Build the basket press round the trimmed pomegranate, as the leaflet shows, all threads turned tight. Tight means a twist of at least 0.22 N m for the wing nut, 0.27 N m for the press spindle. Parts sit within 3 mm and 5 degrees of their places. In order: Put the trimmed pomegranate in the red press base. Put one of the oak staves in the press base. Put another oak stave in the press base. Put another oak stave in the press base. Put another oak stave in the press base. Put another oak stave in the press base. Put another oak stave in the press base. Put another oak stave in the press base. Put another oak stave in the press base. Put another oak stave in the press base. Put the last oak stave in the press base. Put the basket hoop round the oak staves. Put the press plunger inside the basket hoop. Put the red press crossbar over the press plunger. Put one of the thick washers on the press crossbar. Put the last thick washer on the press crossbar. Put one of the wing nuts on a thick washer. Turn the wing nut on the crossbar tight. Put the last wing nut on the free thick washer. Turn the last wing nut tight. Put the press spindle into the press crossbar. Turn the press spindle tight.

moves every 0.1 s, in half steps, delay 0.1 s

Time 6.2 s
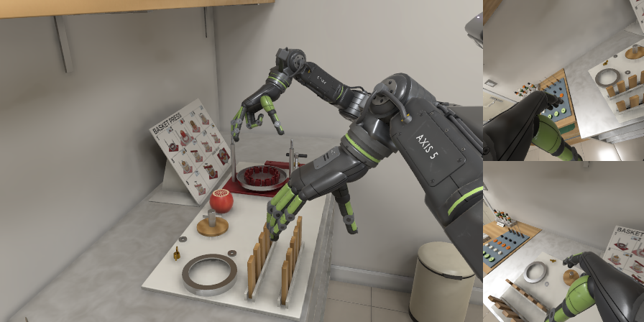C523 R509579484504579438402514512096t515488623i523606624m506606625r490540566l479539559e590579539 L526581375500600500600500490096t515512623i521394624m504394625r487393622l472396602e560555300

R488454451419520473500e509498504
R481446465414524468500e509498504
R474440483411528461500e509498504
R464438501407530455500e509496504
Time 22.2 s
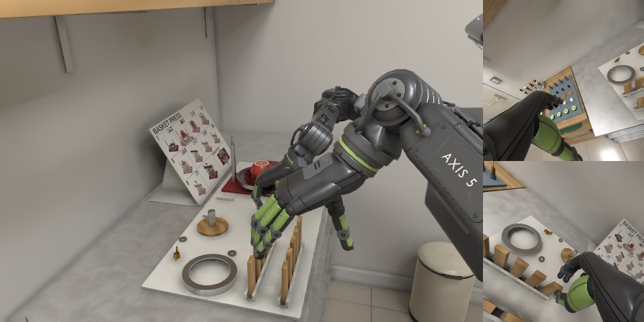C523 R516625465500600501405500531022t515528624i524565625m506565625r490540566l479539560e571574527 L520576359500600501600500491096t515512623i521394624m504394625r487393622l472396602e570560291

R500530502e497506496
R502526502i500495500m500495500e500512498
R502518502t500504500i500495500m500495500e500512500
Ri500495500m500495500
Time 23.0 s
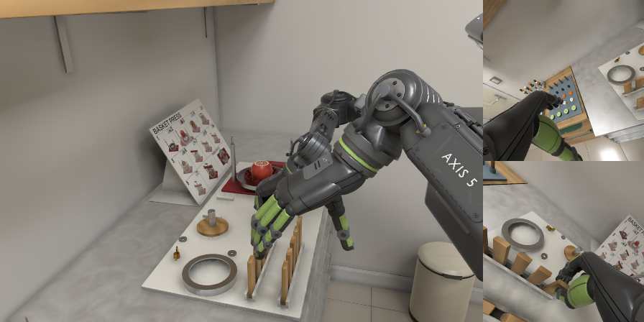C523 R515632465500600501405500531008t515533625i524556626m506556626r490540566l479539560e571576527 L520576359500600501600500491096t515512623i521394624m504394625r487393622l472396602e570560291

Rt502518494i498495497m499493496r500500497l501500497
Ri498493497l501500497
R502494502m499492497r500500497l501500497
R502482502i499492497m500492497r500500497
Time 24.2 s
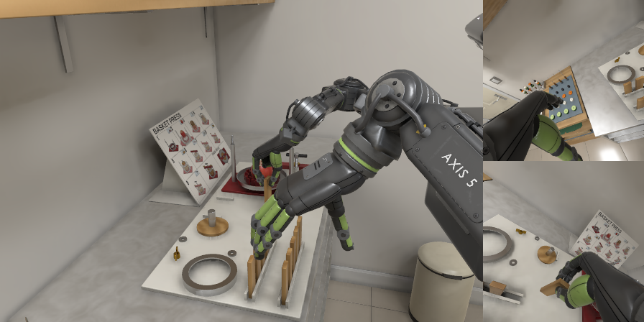C523 R515612484500600501413500549005t515536624i524557625m506556625r491541557l479540552e580568533 L520576359500600501600500491096t515512623i521394624m504394625r487393622l472396602e570560291

R495470609500526500500
R495474609502526500500r500501499l500501499
R496476611502526500500
R496478611500528502500e533498514
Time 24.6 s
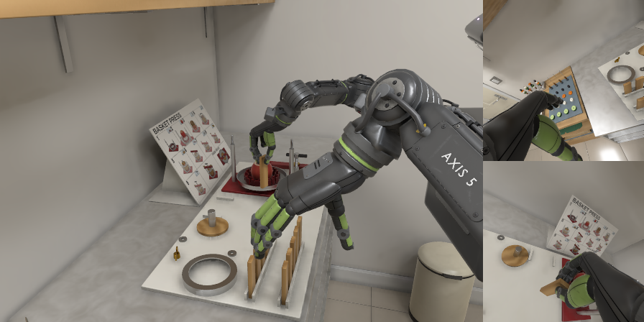C523 R514606508501600501425500566005t515536624i524557625m506556625r490542556l478542551e590568539 L520576359500600501600500491096t515512623i521394624m504394625r487393622l472396602e570560291

R498480611500528502500e529496511
R496484611502526502500e522498508
R496490611502526500500e515500505
R496492611502528500500
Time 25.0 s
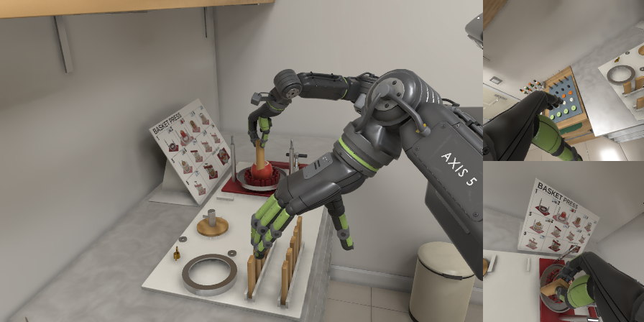C523 R513602533501600501440500580005t515536624i524557625m506556625r490542556l478542551e597568541 L520576359500600501600500491096t515512623i521394624m504394625r487393622l472396602e570560291

R495498609500528502500
R496504603500526502500
R497512598502524500500
R498522582502520500500
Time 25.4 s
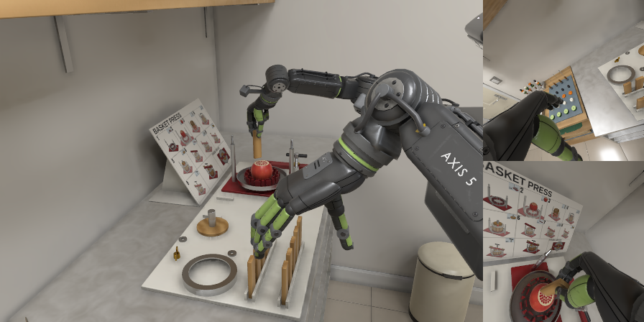C523 R512603557501600500457500590005t515536624i524557625m506556625r490542556l478542551e598568542 L520576359500600501600500491096t515512623i521394624m504394625r487393622l472396602e570560291

R498530562502518502500
R498540541502516502500
R500544522500512500500
R502538508500508500500
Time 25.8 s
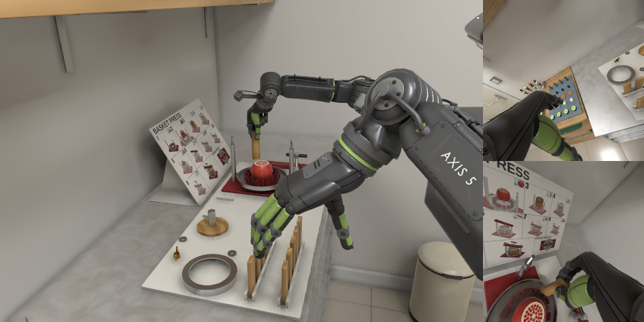C523 R511611569501600500469500595005t515536624i524557625m506556625r490542556l478542551e595570541 L520576359500600501600500491096t515512623i521394624m504394625r487393622l472396602e570560291

R502526500
R502512498e502500500
Re502496500
R502496498
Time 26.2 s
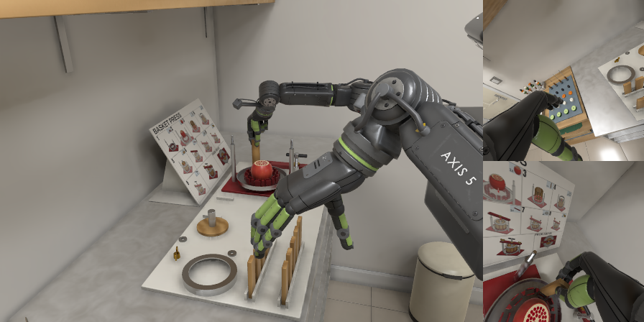C523 R511616570501600500471500596005t515536624i524557625m506556625r490542556l478542551e595572541 L520576359500600501600500491096t515512623i521394624m504394625r487393622l472396602e570560291

hold
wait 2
R501496496
hold
hold
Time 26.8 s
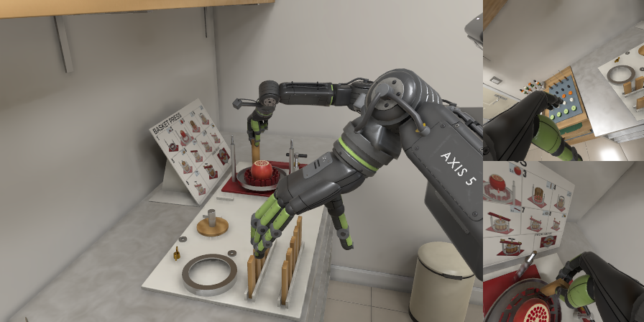C523 R511616570501600500471500596005t515536624i524557625m506556625r490542556l478542551e595572541 L520576359500600501600500491096t515512623i521394624m504394625r487393622l472396602e570560291

hold
R504498497502494502500
R505498495504490501500
R505500497504492499500
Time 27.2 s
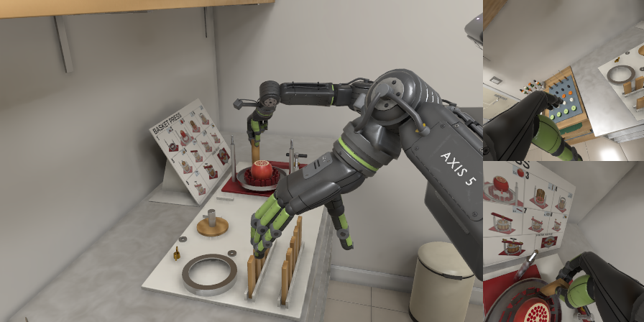C523 R511616569501600502469499595005t515536624i524557625m506556625r490542556l478542551e595572541 L520576359500600501600500491096t515512623i521394624m504394625r487393622l472396602e570560291

R502502498
R502510500
R502516498
R502518498
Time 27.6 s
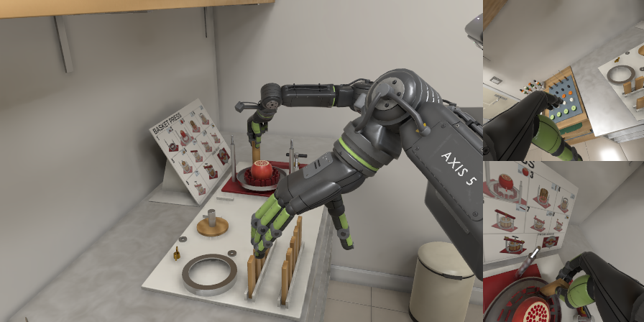C523 R511618569501600503466498594005t515536624i524557625m506556625r490542556l478542551e596572542 L520576359500600501600500491096t515512623i521394624m504394625r487393622l472396602e570560291

R502518498
R502518500
R502516500
R502510498
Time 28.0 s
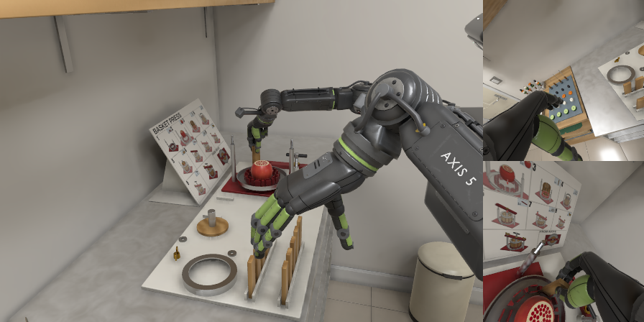C523 R511623570501600503466498594005t515536624i524557625m506556625r490542556l478542551e596574542 L520576359500600501600500491096t515512623i521394624m504394625r487393622l472396602e570560291

hold
hold
Rt500508498i499496499m500496498
Rt500501500i500499500m500499500
Rt500498500i500502500m500502500
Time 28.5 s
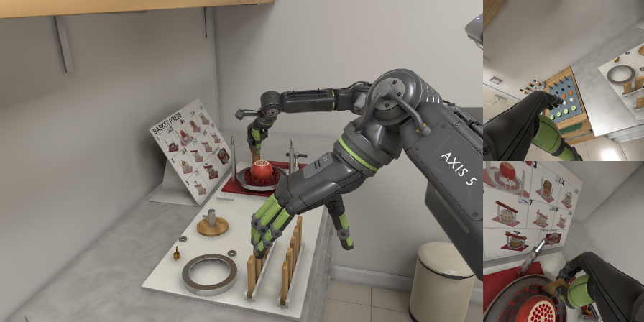C523 R511624569501600503466498594006t515536624i524557625m506556625r490542556l478542551e596574542 L520576359500600501600500491096t515512623i521394624m504394625r487393622l472396602e570560291

Rt500497500i500504500m500504500
hold
Rm500503500
Ri500501500m500503500r500498503l500499501
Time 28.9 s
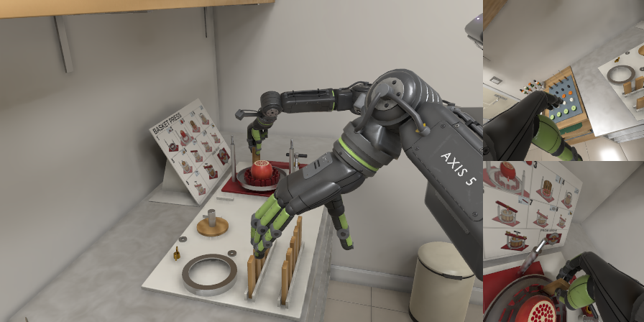C523 R511624569501600503466498594012t515533624i524560625m506560625r490542556l478542551e596574542 L520576359500600501600500491096t515512623i521394624m504394625r487393622l472396602e570560291

Ri500501500r500498506l501498505
R504488499t500499500i500501500r500499505l500498504
R504476499i500501500r500500503l501499506
R502462498t500496500i500504500m500503500r500500502
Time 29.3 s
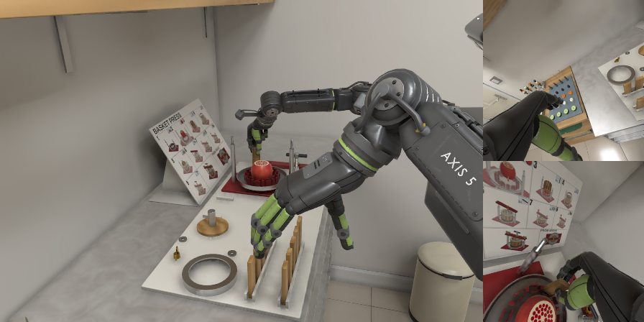C523 R511623569501600503466498594015t515532624i524561625m506562625r490540561l478540555e596574542 L520576359500600501600500491096t515512623i521394624m504394625r487393622l472396602e570560291

R501452496500498500500r500500502l501500504
R505452476500492500500r500500502l500500502
R514460448500486500500r500500502
R519470423500482500500r500500502e526490507
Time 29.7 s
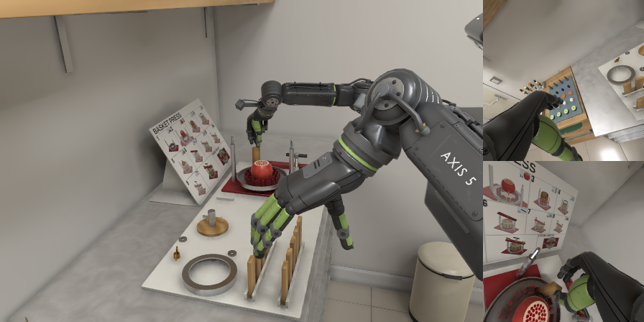C523 R512615568501600503464498593022t515529624i524565625m506565625r490540564l479539559e597572542 L520576359500600501600500491096t515512623i521394624m504394625r487393622l472396602e570560291

R522480404498480500500r500500502e522492506
R524490395498478500500e517498505
R524496393498476500500e513502504
R524498393500476498500e504500501
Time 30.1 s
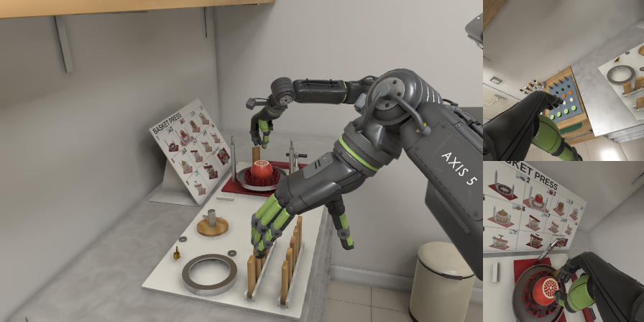C523 R516611548500600503450498587022t515528624i524565625m506565625r490540566l479539560e602571543 L520576359500600501600500491096t515512623i521394624m504394625r487393622l472396602e570560291

R524500393500476498500e496498499
R524502393498476500500e496496499
R524504395498476500500
R524504395498476498500
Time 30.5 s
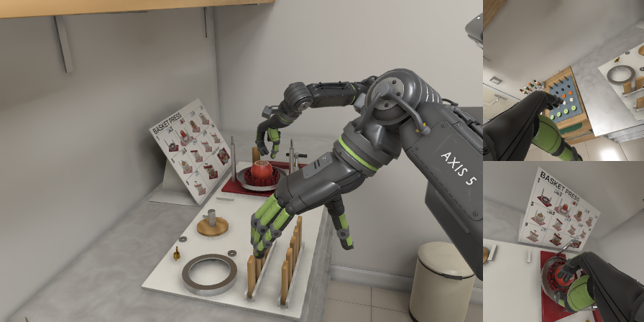C523 R520611526500600503436498576022t515528624i524565625m506565625r490540566l479539560e603571543 L520576359500600501600500491096t515512623i521394624m504394625r487393622l472396602e570560291

R524506395498476498500
R524508395498476498500
R522508396500476498500
R522510396500478498500e447490480
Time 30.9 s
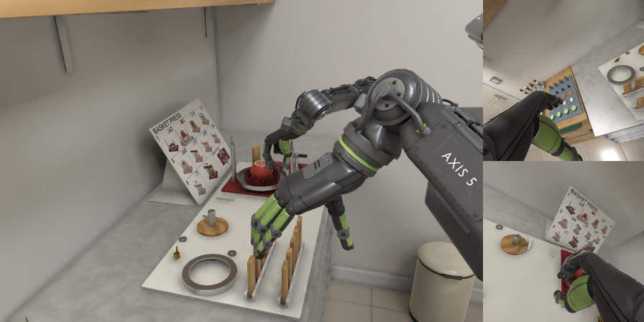C523 R525613503500600502423499564022t515528624i524565625m506565625r490540566l479539560e597570542 L520576359500600501600500491096t515512623i521394624m504394625r487393622l472396602e570560291

R524512397498478500500
R524514397498476500500
R525518399498476498500
R522522404500478498500
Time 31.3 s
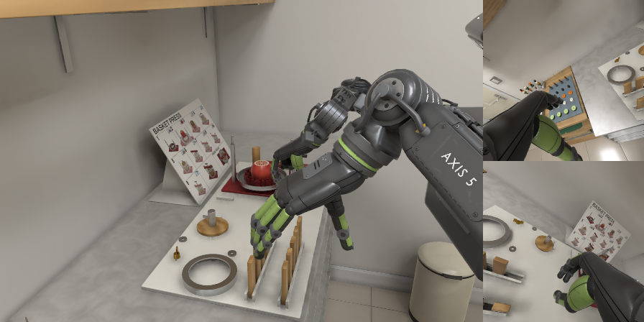C523 R529615480500600501413499549022t515528624i524565625m506565625r490540566l479539560e585569536 L520576359500600501600500491096t515512623i521394624m504394625r487393622l472396602e570560291

R520528408500478500500e434502456
R516530429498482500500
R512526459498488500500
R507520482500492500500
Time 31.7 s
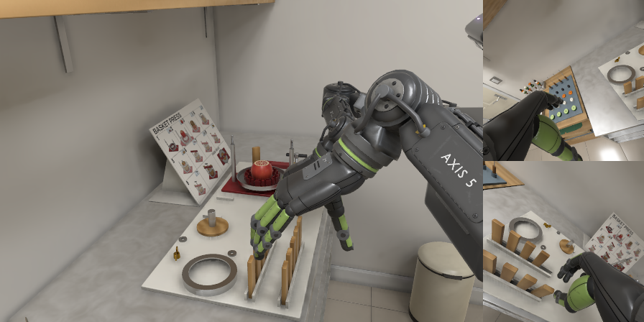C523 R533621461500600501406499535022t515528624i524565625m506565625r490540566l479539560e571570527 L520577359500600501600500491096t515512623i521394624m504394625r487393622l472396602e570560291

hold
R502500502
R502498502
hold
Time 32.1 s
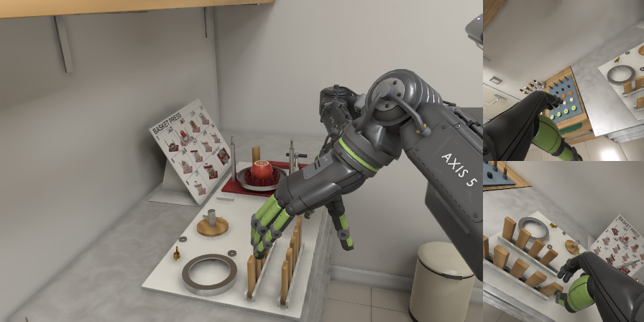C523 R533624458500600501405499532022t515528624i524565625m506565625r490540566l479539560e569572525 L520576359500600501600500491096t515512623i521394624m504394625r487393622l472396602e570560291

hold
hold
R503500504
hold
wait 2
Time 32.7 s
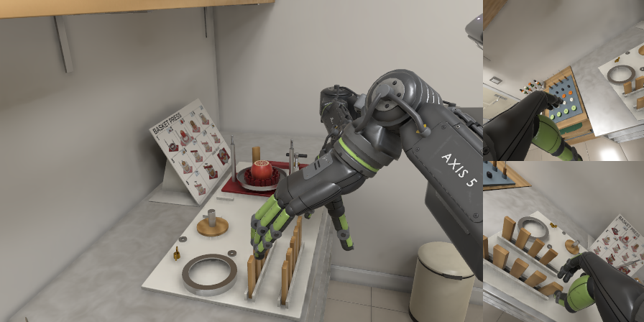C523 R533625459500600501405499532022t515528624i524565625m506565625r490540566l479539560e570572526 L520576359500600501600500491096t515512623i521394624m504394625r487393622l472396602e570560291

R500510502
R500524502t500504500i500496500m500495500
R502532502
R502528502498502500500t500504500i500495500m500495500
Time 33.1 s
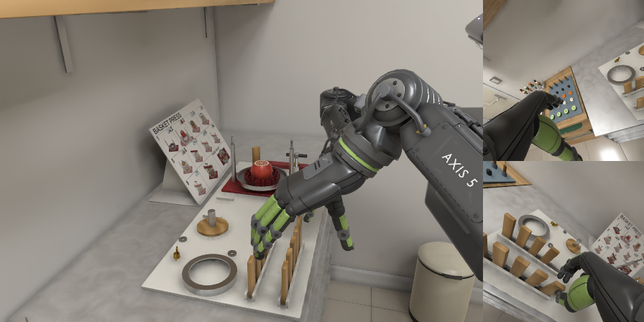C523 R533628459500600501405500532018t515530624i524563625m506563626r490540566l479539560e570574526 L520576359500600501600500491096t515512623i521394624m504394625r487393622l472396602e570560291

R502516502t500504500i500495500m500495500
R502504502500500500500i500495500m500495500
Rt500504500i500495500m500494500
R502498500t500499500i500495500m500499500
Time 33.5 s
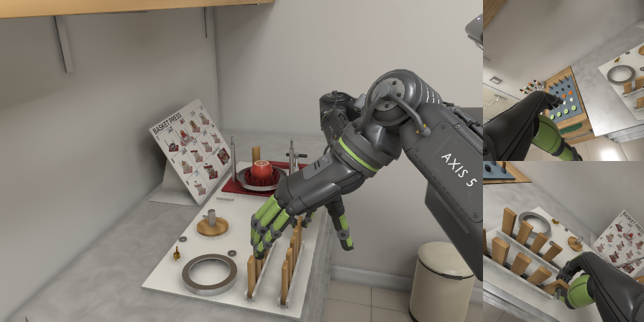C523 R533631459500600501405500532008t515534624i524557625m506557626r490540566l479539560e570576526 L520576359500600501600500491096t515512623i521394624m504394625r487393622l472396602e570560291

Rt500503499i500499499m500498499
Rt501510497i499497498m499496497r500500498l500500499
Rt502517494i498495497m499493496r500500497l500500497
Rt502518494i498493497m499492496r500500497l501500497
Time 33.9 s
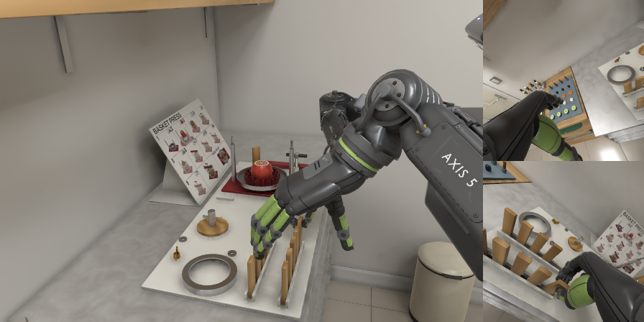C523 R533631459500600501405500532006t515535624i524556625m506556625r490540565l479539559e570576526 L520576359500600501600500491096t515512623i521394624m504394625r487393622l472396602e570560291

R502496502t502516494r500500497
R502482502r500500497l501501498
R502468502r500500497l500500498
R501456506500504500500t501515495r500500497l500500498
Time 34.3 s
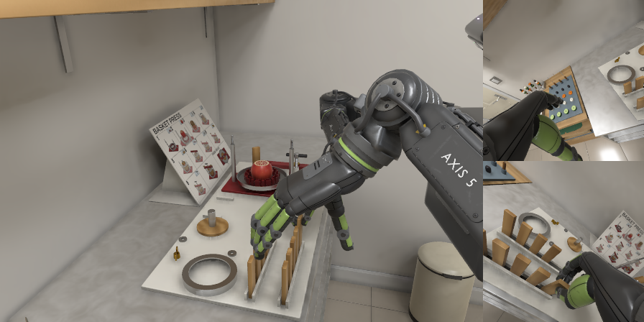C523 R533629459500600501405500532005t515536624i523556625m506556625r490540561l479540556e570576526 L520576359500600501600500491096t515512623i521394624m504394625r487393622l472396602e570560291

R499450516500512500500r500500497l500500498
R496450544500522500500e521472514
R493454569500530500500r500501498l500501498e538474527
R491460586500534500500e550480535
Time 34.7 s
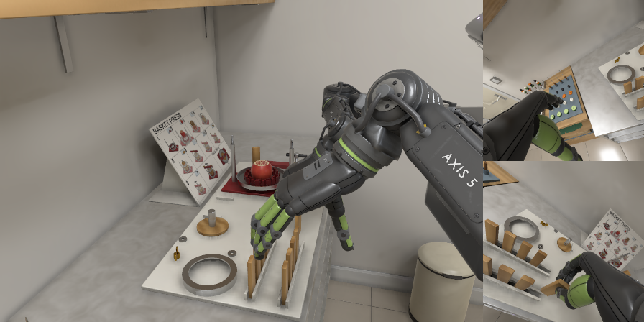C523 R532619465500600501410500543005t515536624i523556625m506556625r491540558l479540553e572571528 L520576359500600501600500491096t515512623i521394624m504394625r487393622l472396602e570560291

R490466592500536500500
R490468594500538500500r499501499l500501499
R490472594502538500500
R490474592502536500500
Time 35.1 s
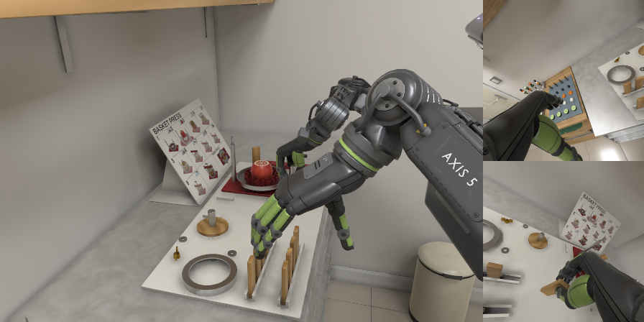C523 R530612485501600500425500566005t515536624i523556625m506556625r490541557l478541552e583568535 L520576359500600501600500491096t515512623i521394624m504394625r487393622l472396602e570560291

R488476594502536500500r500502499
R489478596502538502500
R488478594500538502500e531498514
R490480594500536500500e527496511
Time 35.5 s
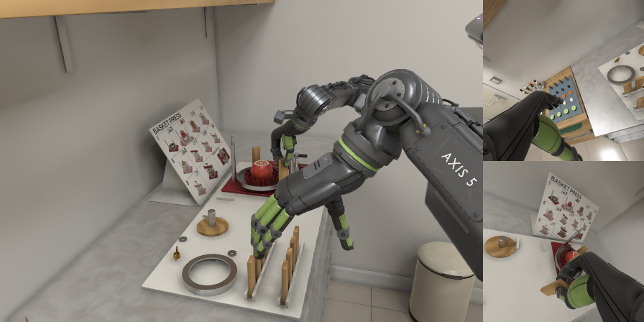C523 R528607506501600501446500584005t515536624i523556625m506556625r490543556l478542551e592568540 L520576359500600501600500491096t515512623i521394624m504394625r487393622l472396602e570560291

R491482596502536500500e520494506
R489484596502536500500
R488486594502538502500
R488488594502538502500
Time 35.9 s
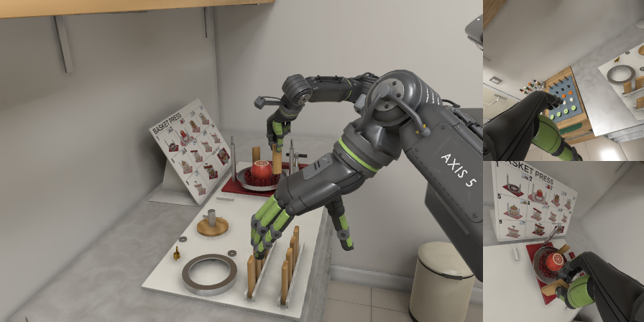C523 R525604527501600500471500596005t515536624i523556625m506556625r490543556l478542551e597567541 L520576359500600501600500491096t515512623i521394624m504394625r487393622l472396602e570560291

R489490596500536500500
R489494596500536500500
R490498594502536502500
R489504590502536502500
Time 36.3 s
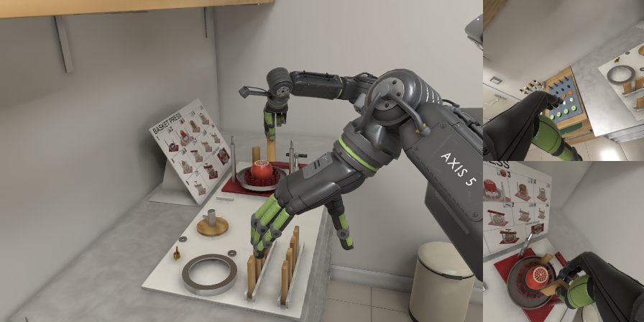C523 R523603548502600499499501600005t515536624i523556625m506556625r490543556l478542551e596568541 L520576359500600501600500491096t515512623i521394624m504394625r487393622l472396602e570560291

R490510584502534502500e476498491
R491522569502528500500e473496489
R494530554502524500500
R497536535502522502500
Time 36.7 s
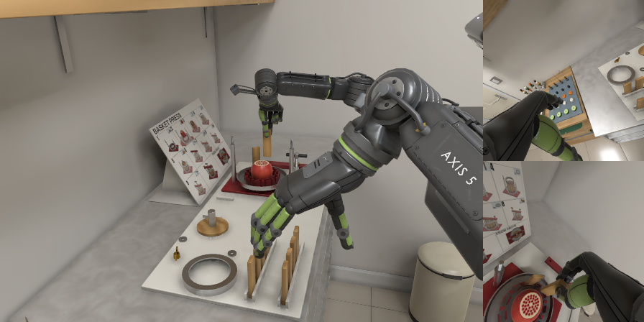C523 R521607565502600499523500597005t515536624i523556625m506556625r490543556l478542551e591568539 L520576359500600501600500491096t515512623i521394624m504394625r487393622l472396602e570560291

R498538519500518502500
R499534506
R502524500t500515495
R504512497
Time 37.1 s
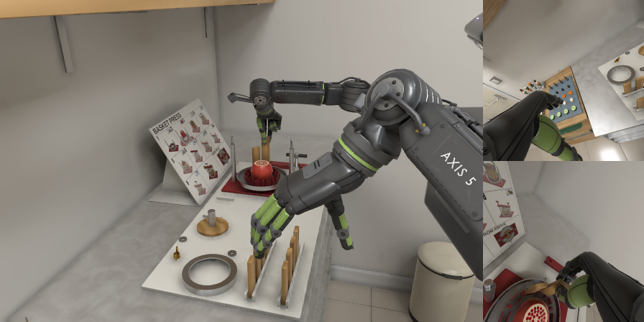C523 R520615570502600499532500595005t515536624i523556625m506556625r490543556l478542551e588570538 L520576359500600501600500491096t515512623i521394624m504394625r487393622l472396602e570560291

hold
hold
R502496498500502500500
hold
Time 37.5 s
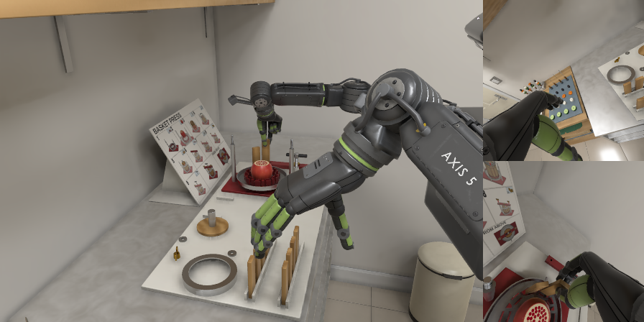C523 R520616569501600500532500595005t514536624i523556625m506556625r490543556l478542551e588571538 L520576359500600501600500491096t515512623i521394624m504394625r487393622l472396602e570560291

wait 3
R502496498
R501496496
hold
hold
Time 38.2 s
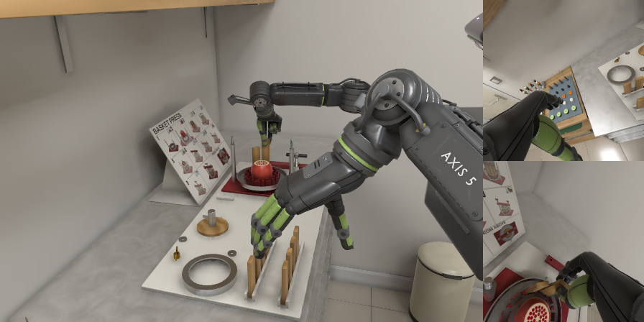C523 R520616569501600500533500594005t514536624i523556625m506556625r490543556l478542551e588571538 L520576359500600501600500491096t515512623i521394624m504394625r487393622l472396602e570560291

hold
R502498500500496500500
R502500500500494500500
R502508500
R502516500500498500500
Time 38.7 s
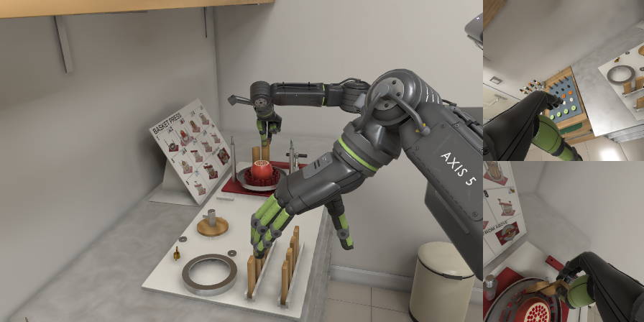C523 R520616569501600500531500595005t514536624i523556625m506556625r490543556l478542551e588571538 L520576359500600501600500491096t515512623i521394624m504394625r487393622l472396602e570560291

R502520500
R502520498
R504520497
R502518498
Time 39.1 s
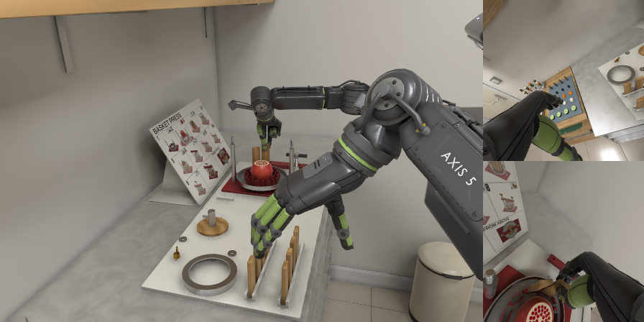C523 R520621569502600500530500595005t514536624i523556625m506556625r490543556l478542551e588573538 L520576359500600501600500491096t515512623i521394624m504394625r487393622l472396602e570560291

R502510500
hold
hold
Rt500512496i499494498m500494497
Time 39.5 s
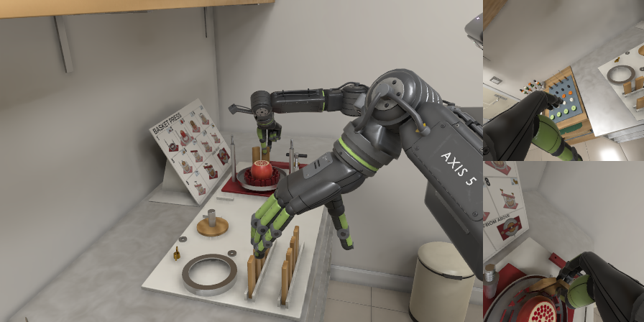C523 R520624569501600500530500595005t514536624i523556625m506556625r490543556l478542551e588574538 L520576359500600501600500491096t515512623i521394624m504394625r487393622l472396602e570560291

Rt500504499i500498499m500498499
Rt500499500i500501500m500501500
Rt500497500i500503500m500503500
Rt500497500i500503500m500503500
hold
R502498498i500502500m500503500r500498502l500499502
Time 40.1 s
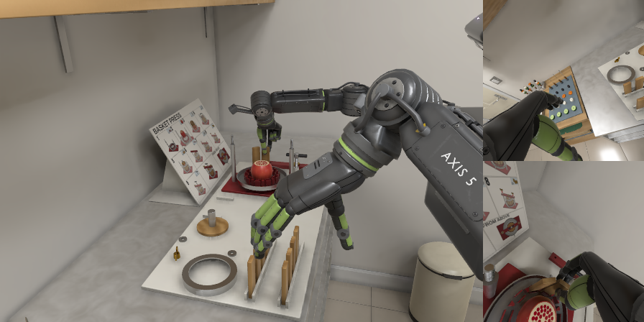C523 R520624569502600500530500595011t514533624i524559625m506559625r490543556l478542551e588574538 L520576359500600501600500491096t515512623i521394624m504394625r487393622l472396602e570560291

Ri500502500m500503500r500499504l501498503
R502494498r500497504l501497504
R502482498r500499505l500499505
R502468498t501497500i500504500m500504500r500500504
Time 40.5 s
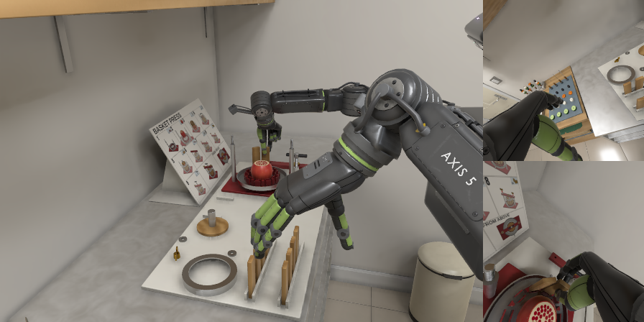C523 R520624569502600500530500595015t514532624i524561625m506562625r490541559l479540554e588574538 L520576359500600501600500491096t515512623i521394624m504394625r487393622l472396602e570560291

R501458496500496500500r500500504l500501503
R502452489502492500500t500497500r500500502l501500502
R501456465502484500500i500501501r500500502
R500466437500476500500e513486505
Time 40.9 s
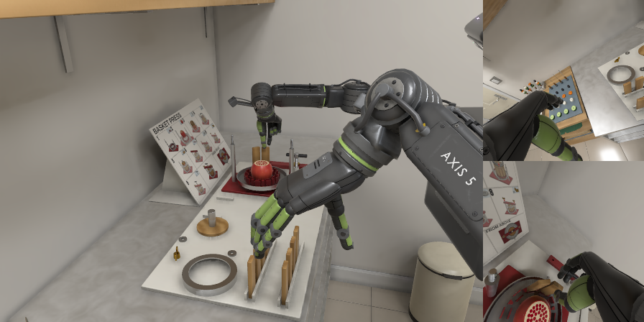C523 R520616568502600500527500596021t515529624i524565625m506566625r490540564l478540559e589571538 L520576359500600501600500491096t515512623i521394624m504394625r487393622l472396602e570560291

R497478415500468500500r500500501e513490505
R497486405500464500500e511492504
R496492399500464500500
R496494399498464500500
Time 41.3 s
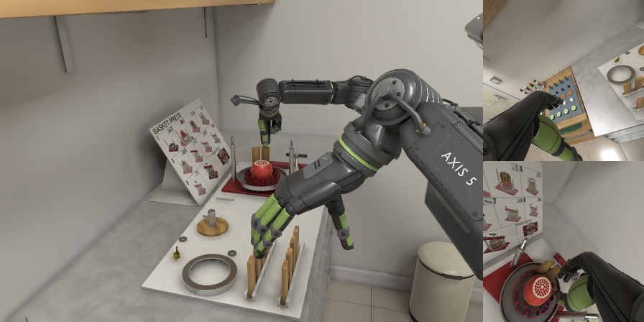C523 R519611552502600501505499600022t515528624i524565626m506566625r490540566l479539559e592569540 L520576359500600501600500491096t515512623i521394624m504394625r487393622l472396602e570560291

R496498399498462500500
R496500399498462500500
R496500399500464500500
R496502401500464500500e475496489
